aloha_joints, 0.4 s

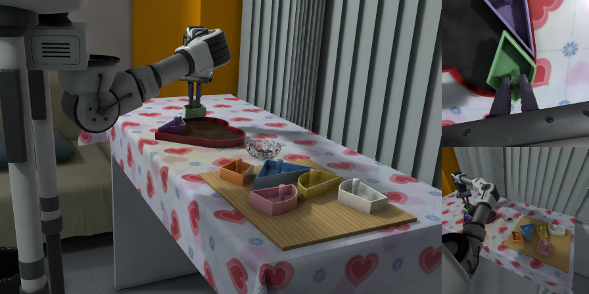R joints -22 109 -98 71 -70 88 33, 568 522 88, 0 0 -100, -86 52 0, 14. Torso joints 619. Base. Camera 284 -1081 456, 22 92 -31, 97 -22 4
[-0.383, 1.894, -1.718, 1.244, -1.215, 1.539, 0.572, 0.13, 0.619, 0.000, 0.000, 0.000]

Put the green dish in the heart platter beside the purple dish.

[-0.393, 1.895, -1.731, 1.244, -1.224, 1.547, 0.578, 0.07, 0.619, 0.000, 0.000, 0.000]
